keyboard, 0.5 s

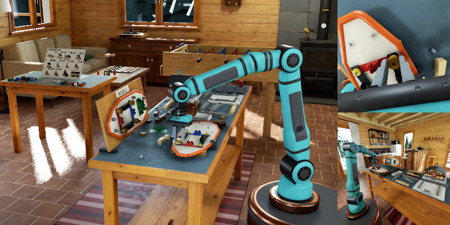R 50 670 1824, 0 100 0, -91 0 41, 25. Base. Camera 735, 0 28 96, 100 0 0

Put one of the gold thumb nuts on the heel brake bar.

> e25 z15
